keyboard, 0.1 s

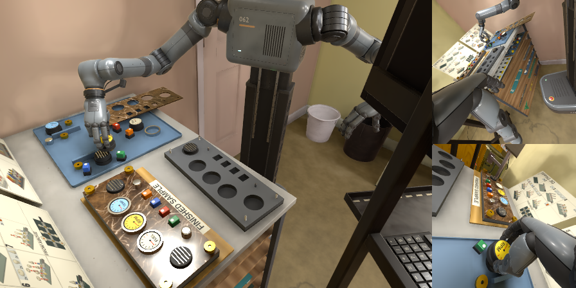R -362 562 771, -1 100 0, 14 0 -99, 43, tips 16 16 124, 26 75 125, 6 76 125, -13 42 57. L 496 531 800, 0 100 0, 100 0 8, 96, tips 17 13 122, 29 -106 123, 6 -107 125, -18 -107 121. Base. Camera 1533, 1 60 80, 100 -1 0

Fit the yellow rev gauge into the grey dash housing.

R> d26 f1 s8 q4 x14
